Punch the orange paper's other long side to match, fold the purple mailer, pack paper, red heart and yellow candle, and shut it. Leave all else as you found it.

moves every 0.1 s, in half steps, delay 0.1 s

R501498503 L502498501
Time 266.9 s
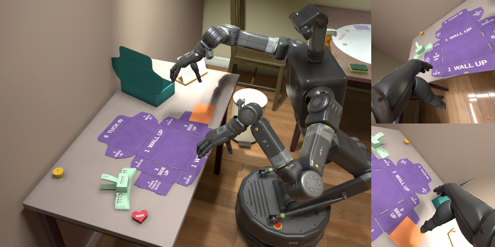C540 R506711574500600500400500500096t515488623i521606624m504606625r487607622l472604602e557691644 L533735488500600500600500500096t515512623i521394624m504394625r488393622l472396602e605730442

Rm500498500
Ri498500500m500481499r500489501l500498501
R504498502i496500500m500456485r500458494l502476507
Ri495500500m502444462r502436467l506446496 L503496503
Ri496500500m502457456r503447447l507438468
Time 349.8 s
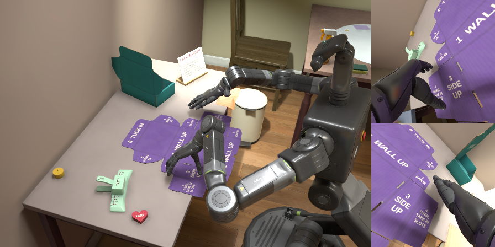C540 R535758579506600499402507518028t555604574i526640601m504654602r483645597l461621588e624730608 L505757483501594465598493483096t515512623i521395624m504394626r488393622l472396602e534724418

R481502507498460504500 L519498526512522497500
R482502505498460504500 L519498526512522497500
R482502505499460502500 L518496528512522497500
R482500505498460504500 L516496527512520497500
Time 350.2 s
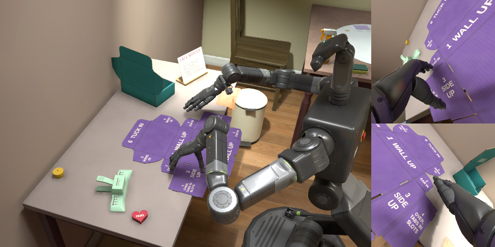C540 R531758580505600499401505491028t555604574i526640601m504654602r483645597l460620588e623730608 L508757488498596472595493468096t515512623i521395624m504394626r488393622l472396602e534724416

R482502505500460504500 L518498528512520497500
R481502502500460504500 L516498527512522497500
R481500502499462502500 L518496528512522497500
R482500505499460502500 L517496525512522497500
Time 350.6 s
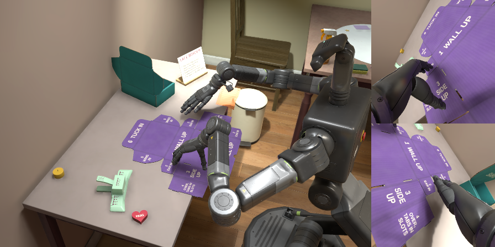C540 R527759580504600500406503465028t555604574i526640601m504654602r483645597l460620588e620729606 L511757494497598480589494455096t515512623i521395624m504394626r488393622l472396602e535724414

R482500505499460502500 L519498526512520497500
R482502505498460504500 L517498525512522497500
R482502505498460504500 L518498528514522498500
R483502508501460503500 L516498527514522498500
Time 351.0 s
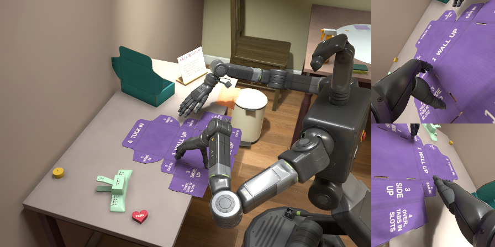C540 R523760581502600500418502442028t555604574i526640601m504654602r483645597l460620588e614727602 L514757499497599489581496442096t515512623i521395624m504394626r488393622l472396602e536724412

R481502507501460503500 L516498527512520497500
R482502505501460503500 L516498527512520497500
R482502505499462502500 L515496524510518498500
R485500504499466502500 L513498519508514497500
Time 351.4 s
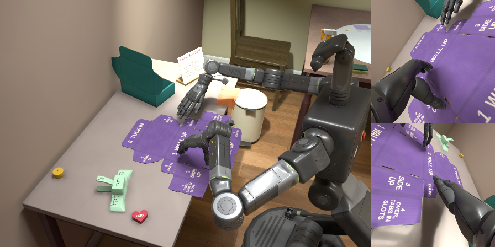C540 R519761582501600500436501423028t555604574i526640601m504654602r483645597l460620588e606722595 L516757505498600498573500431096t515512623i521395624m504394626r488393622l472396602e537725411

R489498504499474502500 L509498513507510499500
R495498502501484503500
hold
hold
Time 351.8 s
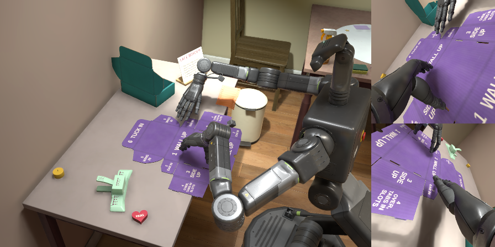C540 R516761583500600500449500414028t555604574i526640601m504654602r483645597l460620588e601718590 L518757507498600501569502427096t515512623i521395624m504394626r488393622l472396602e538725411

hold
L502496501
R504498500 B500494500
B500480500
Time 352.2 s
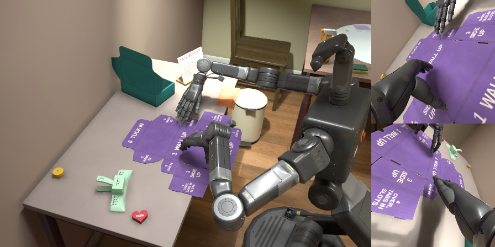C540 R517761583500600500449500414028t555604574i526640601m504654602r483645597l460620588e601718590 L518757507499600502569502427096t515512623i521395624m504394626r488393622l472396602e538725411

B499463501
B499451501
B499448501
B500453501
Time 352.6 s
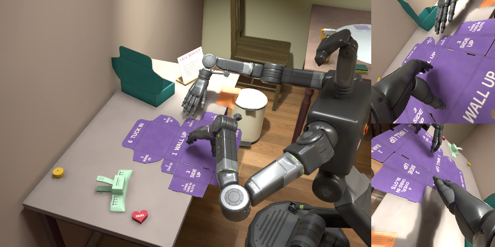C540 R529761601500600500449500414028t555604574i526640601m504654602r483645597l460620588e611718605 L530757525498600501569502427096t515512623i521395624m504394626r488393622l472396602e548726427

B500468501
B500486500
hold
hold
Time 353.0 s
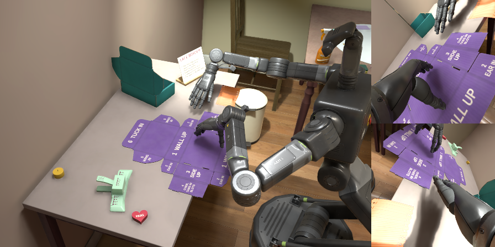C540 R532761605500600500449500414028t555604574i526640601m504654602r483645597l460620588e616718612 L533757529498600501569502428096t515512623i521395624m504394626r488393622l472396602e553725432

hold
hold
hold
hold
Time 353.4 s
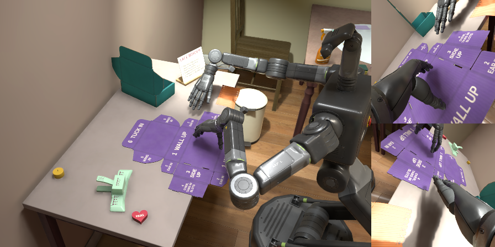C540 R531761604500600500449500414028t555604574i526640601m504654602r483645597l460620588e616718612 L532757529498600501569502428096t515512623i521395624m504394626r488393622l472396602e553725433

hold
hold
hold
R504500500 L493496486
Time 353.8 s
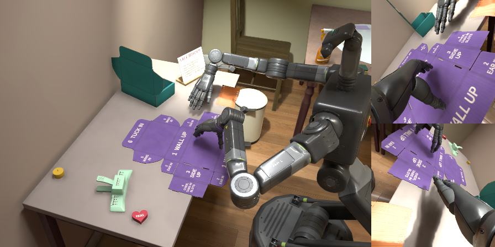C540 R531761604500600500449500414028t555604574i526640601m504654602r483645597l460620588e616718612 L532757529498600501569502428096t515512623i521395624m504394626r488393622l472396602e553725433

R505506498 L480498467
R503514493 L460498438
R501522487 L450502420
R499526487 L454516427
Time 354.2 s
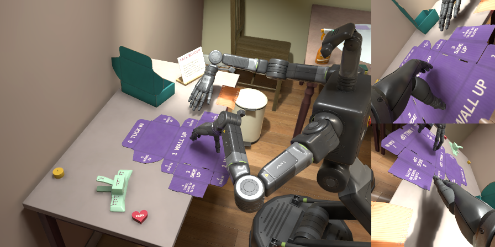C540 R531763603500600500449500414028t555604574i526640601m504654602r483645597l460620588e616720611 L526757519498600501569502428096t515512623i521395624m504394626r488393622l472396602e558720423

R499526488 L469534448
R500520491 L485544476
R501514494 L495540491
L503526499
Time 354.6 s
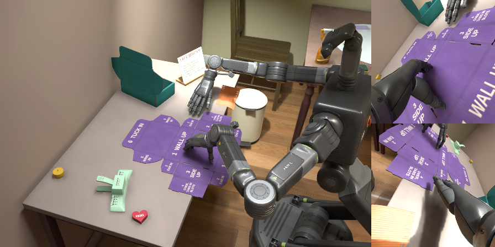C540 R531768601500600500449500414028t555604574i526640601m504654602r483645597l460620588e615722610 L521763512498600502569503428096t515513622i521395624m504394625r488394622l472396602e562717417

hold
hold
hold
Lt500498501
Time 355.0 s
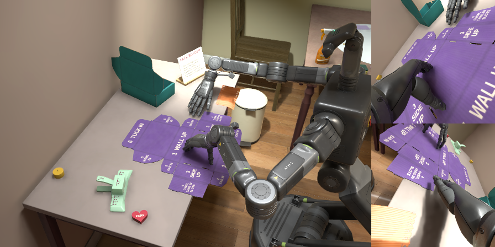C540 R531768601500600500449500414028t555604574i526640601m504654602r483645597l460620588e615722609 L521763512497600502569504428096t515514622i521395624m504395625r488394622l472396602e562717418

Lm500498501
hold
R499498502 Lt501497501
hold
Lm500497500
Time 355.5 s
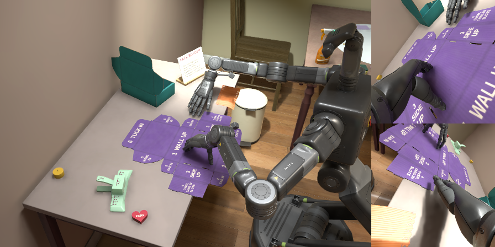C540 R531768601500600500449500414028t555604574i526640601m504654602r483645597l460620588e615722609 L521763512497600502569504428096t515513623i521395624m504394625r488394622l472396602e562717418

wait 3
Lm499497501
R500498500 Lt500497501
Lt500497500
hold
Lt501496500
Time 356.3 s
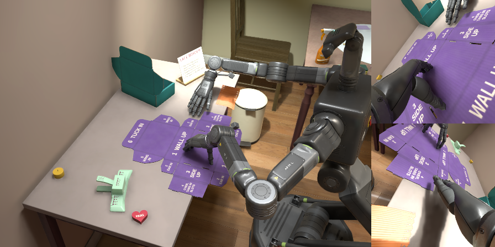C540 R531768601500600500449500414028t555604574i526640601m504654602r483645597l460620588e615722609 L521763512497600502569504428096t515513622i521395624m504394625r488394622l472396602e562717417

Lt501495501
Lt501494502m499497500
Lt501493502
Lt501494501
Lt501495501
hold
L502522501499500497500
hold
L503520499502500505500
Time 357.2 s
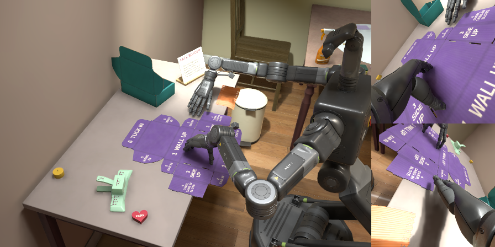C540 R531768601500600500449500414028t555604574i526640601m504654602r483645597l460620588e615722609 L522763512497600502569503427096t515513622i521395624m504393625r488394622l472396602e562717417

L505518498504500515500
L508516497507500527500m499499500
L510514498511498534500
L510514498512500532500
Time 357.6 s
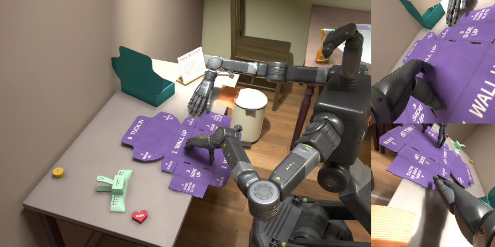C540 R531768601500600500449500414028t555604574i526640601m504654602r483645597l460620588e615722609 L522762512483598506567516428096t515513622i521395624m504392625r488394622l472396602e564715414

R498498499 L507514499512500527500
R494500489 L503516499508500517500m500500501
R491500476 Lt500495501m501501501
R491502467
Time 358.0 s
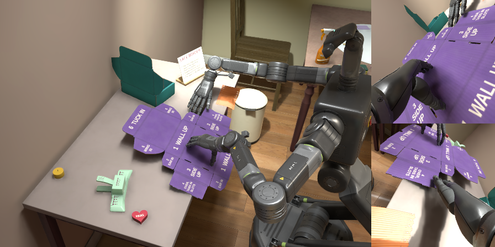C540 R530768599500600500449500414028t555604574i526640601m504654602r483645597l460620588e614722608 L523762511472595510565526428096t515512622i521395624m503392625r488394622l472396602e566713412

R489498466
R489486466 L495522502499500493500m501502501
R485470465 L492524503497500483500m501503501
R483454455 L489526504493500473500
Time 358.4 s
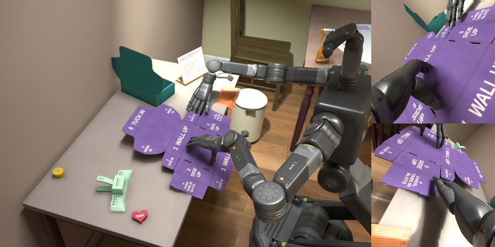C540 R528766592500600500449500414028t555604574i526640601m504653602r483645597l460620588e613722606 L523762512477597508566522428096t515512622i521395624m503392625r488394622l472396602e566714413

R476448441e480468480 L489528504490500469500t501495501
R472460426e477464474 L492528503490500469500m502504500
R469482418e474468464 L495526502493500473500
R473512420e477484459 L499524502495500482500m501504501
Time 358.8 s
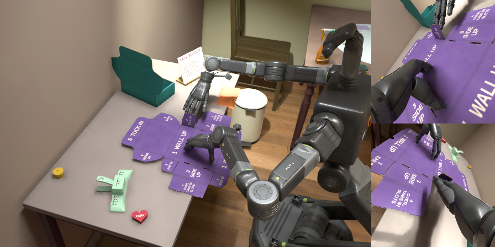C540 R523759579500600500449500414027t555604574i526640601m504652604r483645597l460620588e609716601 L521763512497600502569504427096t516513622i521395624m504392625r488394622l472396602e562717417

R480532434m501503497e481494460
R486542454e487504466 Lt499496501m500504502
R492538474
R498510499m501501499 Lt499496501m500505502
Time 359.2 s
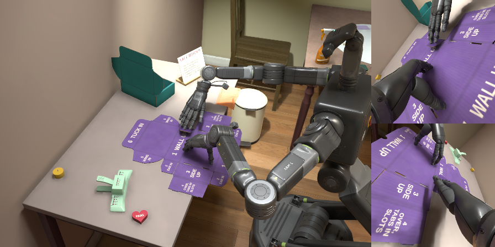C540 R520765569500600500449500414029t555604574i526640601m504654601r483645597l460620588e606716595 L521763512498600502569503427096t516512622i521395624m504393624r488394622l472396602e561718418

R508478521
R516448551m501500500
R530442575m500498501 Lt499495501
R545456589500504500500m499499501 Lm500504502
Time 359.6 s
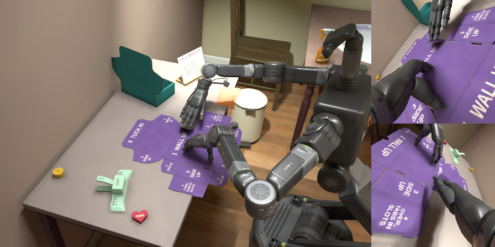C540 R523758577500600500449500414029t555604574i526640601m505654601r483645597l460620588e609714602 L521763512498600502569503427096t516512622i521395624m504393625r488394622l472396602e561718418

R562478585500508500500m499499500
R578496555500514500500e581524607
R585502516498518499500e587524599 Lm500505503
R595506488499522497500
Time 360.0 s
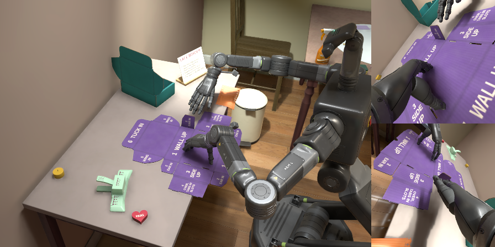C540 R536756588499600501442500418028t555604574i526640601m504653602r483645597l460620588e623717621 L521763512498600502569503427096t515512622i521395624m504393625r488394622l472396602e562717418

R606508480499526497500
R618506477498528499500
R623506475498530499500 Lt499495501
R623508475498530499500 Lm501505501
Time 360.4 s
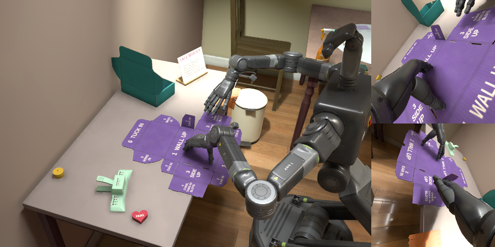C540 R557757584499600500428500430028t555604574i526640601m504653601r483645597l460620588e642721635 L521763512497600503569504427096t515512622i521395624m504393626r488394622l472396602e562718418

R621508476498530499500e597498544
R621508476498530499500
R621506476499530497500
R609522477499528497500
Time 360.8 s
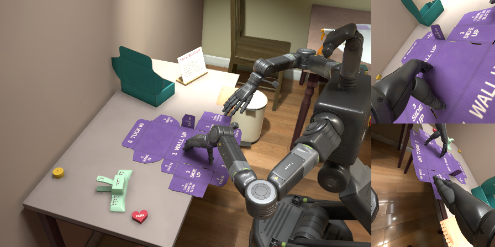C540 R580759580499600500416499446028t555604574i526640601m504653601r483645597l460620588e660721643 L521763512498600502569503428096t515512622i521395624m504393625r488394622l472396602e562718418

R580554479499526497500
R545588483499522497500 Lm501506501
R513612486501518498500
R481604494500512500500
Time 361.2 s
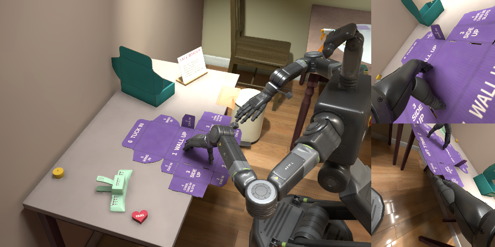C540 R592773577500600500408500460028t555604574i526640601m504653601r483645597l460620588e669729643 L521763512498600502569503428096t515512622i521395624m504393625r488394622l472396602e561718418

R440572501500508500500
R419518509 Lm501507502
R435460508e445478495 Lt500495501
R466420498e460458506
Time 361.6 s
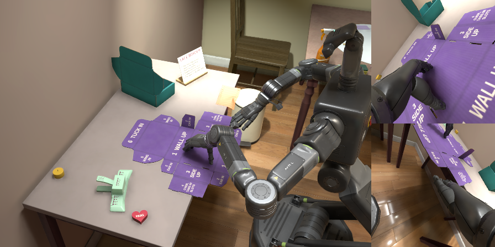C540 R580780578500600500407500463028t555604574i526640601m504653601r483645597l460620588e661733639 L521763512498600502569503428096t515512622i521395624m504393625r488394622l472396602e561718418

R486400483
R487406466
R480418447m500501500
R473434429
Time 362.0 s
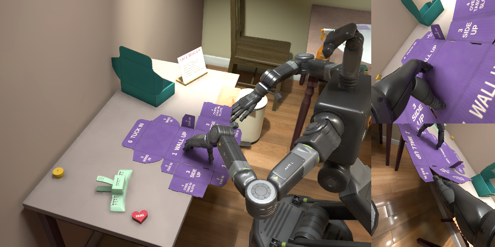C540 R577762572500600500407500463028t555604574i526640601m504653602r483645597l460620588e652726639 L521763512498600502569503428096t515512622i521395624m504393625r488394622l472396602e561718418

R470454416m500500501 Lm501508502
R469474409m500499500
R469498409i503504495e417500447
R470514416i504504494m500500499
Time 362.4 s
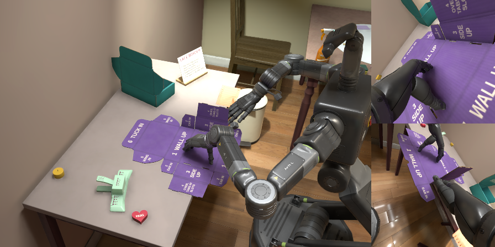C540 R572756556500600500407500463027t555604574i524640601m504652603r483645597l460620588e636724630 L521763512498600502569503428096t515512622i521395624m504393625r488394622l472396602e561718418

R477522435i504504494
R487516461i504505493
R502504501i504504493
R514492537i504504493 Lm501508502
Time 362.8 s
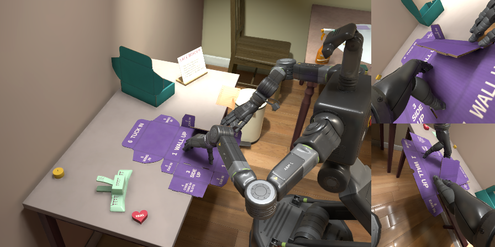C540 R569759547500600500407500463029t555604574i526642600m504653602r483645597l460621588e629726625 L521763512498600502569503427096t516512622i521395624m504393625r488394622l472396602e561718418

R531490573i503504493
R543502590i502503493
R556524594 Lm501509502
R564540586500496500500i500503494
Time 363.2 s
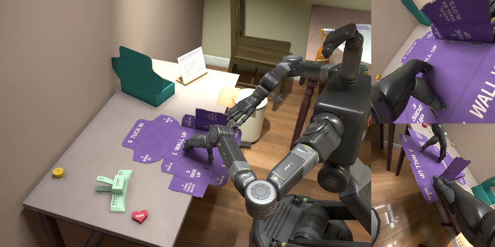C540 R576759562499600500407499463030t555604574i529645594m504653602r483645597l460621588e644726635 L521763512498600502569503428096t516512622i521395624m504393625r488394622l472396602e561718418

R574546580500488500500i498499502e623502549
R570546569501478498500i497496506 Lm500509503
R553550553501470498500i498496506 Lt499495502
R529556528501466498500i499499503
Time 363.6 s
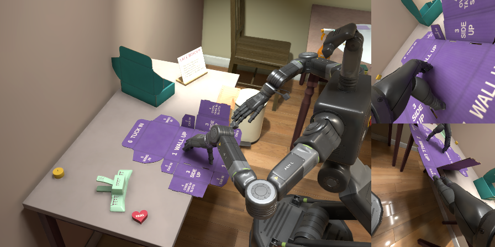C540 R589768575500600500412500452029t555604574i527643597m504653602r483645597l460621588e665726643 L521763512497600502569503428096t515512622i521395624m504393626r488394622l472396602e562718418

R505558498500466500500l500502497 Lt499495501
R490538474500472500500
R484500453500482500500i500500499
R480458452i500501498
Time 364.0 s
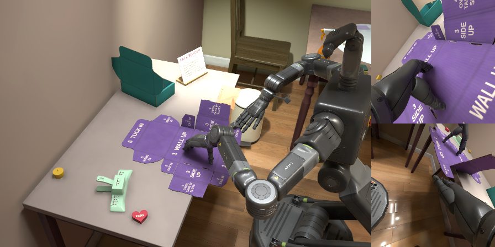C540 R589776572500600500423500437030t555604574i527644597m504653602r483645597l461621588e664729642 L521763512497600503569504428096t515512622i521395624m504394626r488394622l472396602e562718418

R484430458 Lm501509501
R486420463i500501498m500500501
R483426455e440466488
R477444439m500501499e427474478
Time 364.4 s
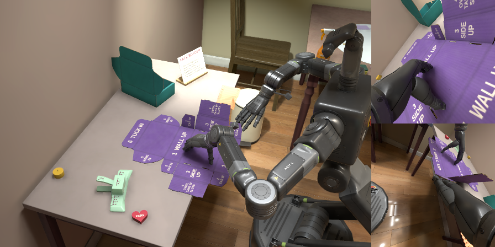C540 R586762564499600501423500436028t555604574i526641600m504652603r483645597l461621588e654724640 L521763512498600502569503427096t515512622i521395624m504393625r488394622l472396602e561718418

R473472424 Lm502509502
R473500420
R474524427498500499500m501503497
R479538444m502503497 Lt499495501
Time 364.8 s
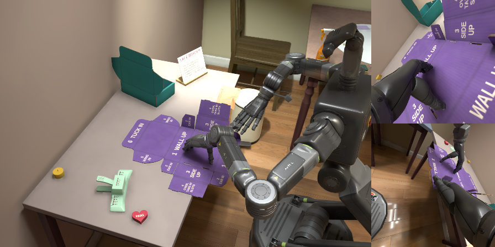C540 R582760550500600500423500436028t555604574i526641600m503653602r483645597l461621588e639725632 L521763512498600502569503428096t515512622i521395624m504393625r488394622l472396602e561718418

R486542463
R491534476
R496520489 Lm501509502
Rm501500499
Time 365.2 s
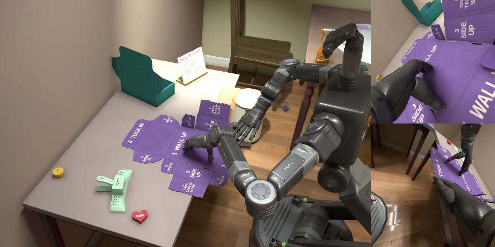C540 R580767544500600500423500436029t555604574i526641600m504655601r483645597l461621588e636729628 L521763512498600502569503428096t515512622i521395624m504393625r488394622l472396602e561718418

hold
hold
hold
Lm500509502
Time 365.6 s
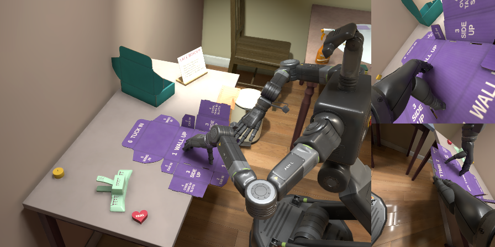C540 R580767544500600500423500436029t555604574i526641600m505655600r483645597l461621588e636730628 L521763512498600502569503428096t515512622i521395624m504393625r488394622l472396602e561718418

R499500502
R499502502
Rm501499501
hold
Rm500499502
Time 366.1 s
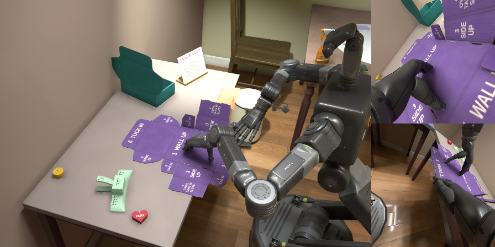C540 R580767544500600500423500436029t555604574i526641600m505655600r483645597l461621588e636730628 L521763512498600502569503427096t515512622i521395624m504393625r488394622l472396602e561718418

Rm500499502
hold
R500492504m500498503
R504482511m500498503
